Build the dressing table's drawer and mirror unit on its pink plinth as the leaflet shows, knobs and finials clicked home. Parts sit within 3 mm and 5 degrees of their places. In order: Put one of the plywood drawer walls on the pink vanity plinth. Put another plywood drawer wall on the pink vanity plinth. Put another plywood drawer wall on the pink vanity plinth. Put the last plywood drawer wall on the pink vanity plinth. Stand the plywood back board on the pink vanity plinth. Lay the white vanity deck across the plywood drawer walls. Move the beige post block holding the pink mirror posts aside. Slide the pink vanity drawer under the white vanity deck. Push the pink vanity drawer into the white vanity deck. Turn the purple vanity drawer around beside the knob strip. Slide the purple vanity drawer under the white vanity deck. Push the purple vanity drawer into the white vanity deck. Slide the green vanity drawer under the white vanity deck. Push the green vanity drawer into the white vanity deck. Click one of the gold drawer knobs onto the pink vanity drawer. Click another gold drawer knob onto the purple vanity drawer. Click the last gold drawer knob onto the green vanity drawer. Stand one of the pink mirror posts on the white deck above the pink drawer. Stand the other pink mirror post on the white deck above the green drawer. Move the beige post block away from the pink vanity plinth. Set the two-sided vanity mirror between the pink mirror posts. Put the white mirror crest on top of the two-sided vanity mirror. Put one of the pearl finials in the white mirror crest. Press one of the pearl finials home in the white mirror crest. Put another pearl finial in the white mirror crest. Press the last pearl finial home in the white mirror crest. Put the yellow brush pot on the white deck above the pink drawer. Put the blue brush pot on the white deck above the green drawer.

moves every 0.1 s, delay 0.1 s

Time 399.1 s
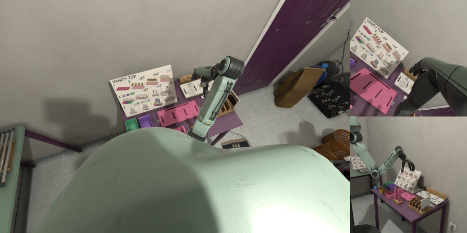C564 R534646368500600500460500592115t519487648i527625649m505626650r484626645e521649290 E477563

hold
B496500500
B486500500
B473500500
B462500500
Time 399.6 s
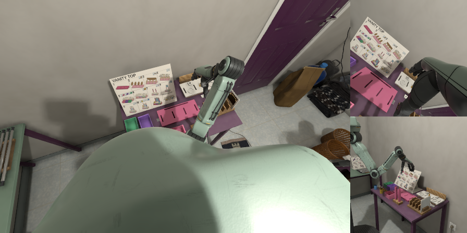C564 R534646368500600499460501592115t519487648i527625649m505626650r484626645e521649290 E477563

B454500499
B449500499
B449500500
B453500500
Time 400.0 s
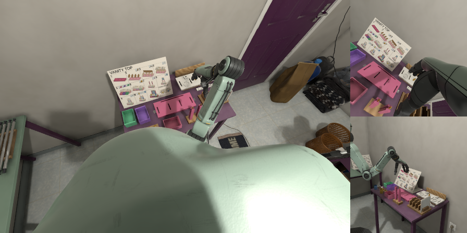C564 R534646369500600500460500592115t519487648i527625649m505626650r484626645e520649293 E477563

B461500500
B472500500
B484500500
hold
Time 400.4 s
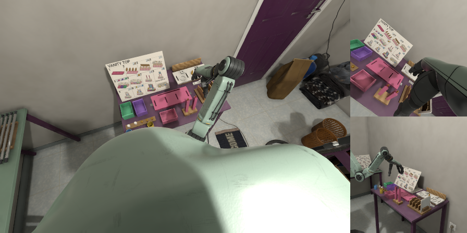C564 R534646369500600500460500592115t519487648i527625649m505626650r484626645e520649292 E477563

hold
hold
hold
hold
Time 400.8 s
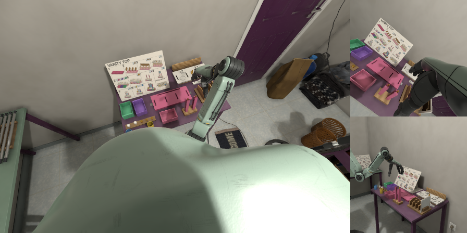C564 R534646368500600500460500592115t519487648i527625649m505626650r484626645e521649289 E477563

hold
hold
hold
E500491
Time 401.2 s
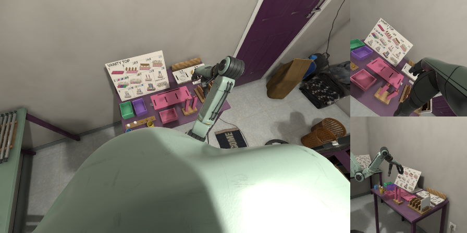C564 R534646368500600500460500592115t519487648i527625649m505626650r484626645e521649290 E477563

E500469
E500442
E500426
E500433
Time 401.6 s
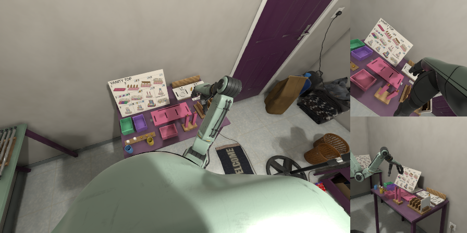C555 R534649366500600500460500592115t519487648i527625649m505626650r484626645e521652288 E477555

E500457
hold
hold
hold
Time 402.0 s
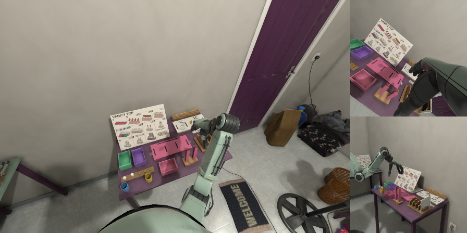C544 R534653364500600500460500592115t519487648i527625649m505626650r484626645e521656285 E477544

hold
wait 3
Ri498500500m500489500r500496501
Ri496500500m500459491r500473498
Ri494500499m501436465r501433476
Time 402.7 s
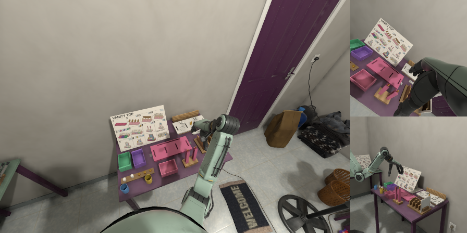C544 R534653364500600500460500592115t519487648i527625649m505623650r484625646e521656285 E477543

Ri494500499m503445447r502432446
Ri497501500m501473458r503459441
Ri498501500m501493481r502490462
Rm501498492r501501487
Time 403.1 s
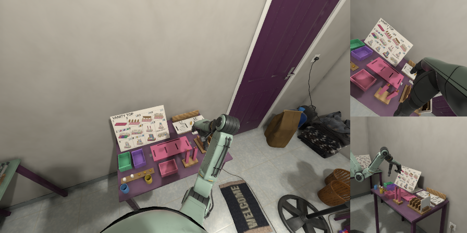C544 R534653364500600500460500592084t519487647i520625648m507554599r486549595e521656285 E477543

Rm500499494r500500496
R500501501500501500500t500502501i500498501m500500495
R502506504500505501500t500506501i500495501
R504511508500509502500t500509501i500491501
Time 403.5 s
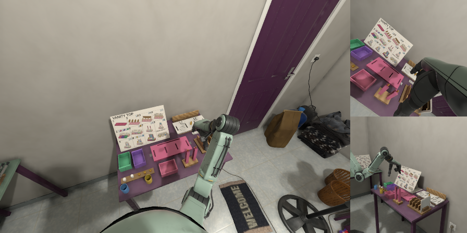C544 R534653364500600500461500592082t520487648i520625648m508552590r486548580e521656285 E477543

R504513510501510502500t500511501i499491501
R505513511501511501500t500509500i500491499
R505514511501512501500t500506500i500491499
R504514511501512502500t500503498i500491499
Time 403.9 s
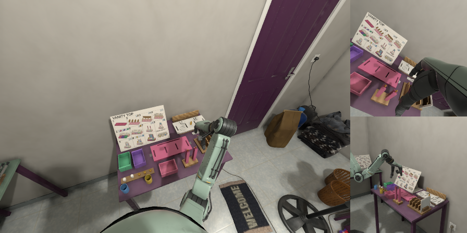C544 R536658368497600501475499597064t520500651i520611650m508553590r486548580e519658283 E477543

R504514510501512502500t500503498i500491500
R505514510501512501500t500506500i500490501
R505514511502512501500t500509500i500489500
R504514511502512501500t500510500i500489500
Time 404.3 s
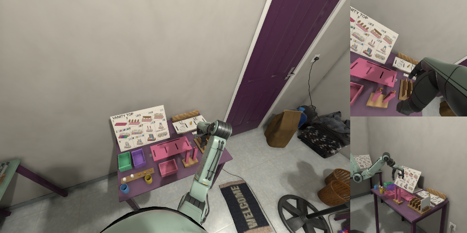C544 R538665373494600502493498600052t520505649i520599650m508553590r486548580e517659281 E477543

R504514511501512502500t500511500i500489500
R505514511501512502500t499511500i500489500
R505514510501512501500t500511500i501489500
R505514510501512501500t500510500i501489500
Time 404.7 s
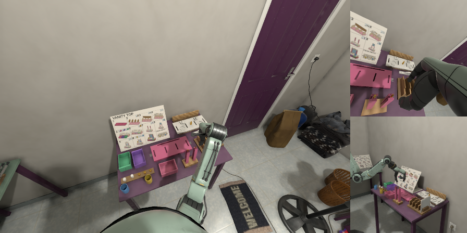C544 R541671378492600505512496599031t519518649i520585650m508553589r486548580e515660279 E477543

R504514511501511501500t500510500i500495500
R504514511501511502500t500510500i500496500
R505514510501512502500t500511500
R505514510502512501500t500504499i501492499m500500499r500500499
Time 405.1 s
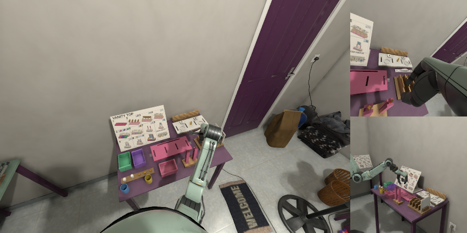C544 R543677383490599507529496596014t519531649i521576650m508553589r486548580e513661279 E477543

R504514511502512501500t500499500i500499500m500500501
R504514511501512501500t500501500m500500501
R505514511501512501500t500505499i500497499m500500499
R505514511501512502500t500501500i500501500m500500499
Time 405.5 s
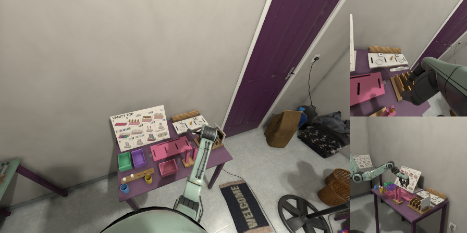C544 R545684388489599510547496588008t519535649i521573650m508553590r486548579e511661279 E477543

R504514511501512502500t500501500r500500501
R504513510501512501500m500500501
R504514510501512501500
R504514511501512502500
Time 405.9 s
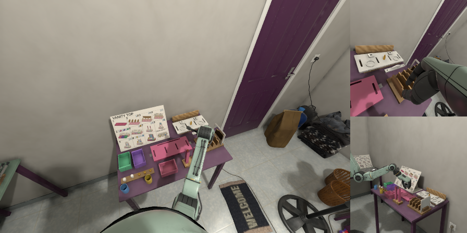C544 R547690393488598513562497578006t519538648i521573650m508553589r486548580e510660281 E477543

R505514511501511502500
R505513511501511501500
R504514510501512501500
R504514510501512502500
